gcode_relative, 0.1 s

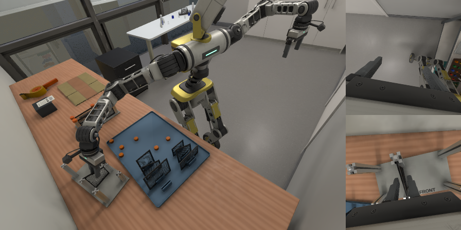R 151 -738 905, 13 -32 -94, -93 -38 0, 22. L 300 431 1069, 0 0 -100, 0 -100 0, 110. Base. Camera 676 -583 1551, -63 34 -70, 58 80 -13

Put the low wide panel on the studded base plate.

T1 G91 G1 X1.9 Y5.2 Z14.7 A0.7 B0.2 C-0.1 S14.2
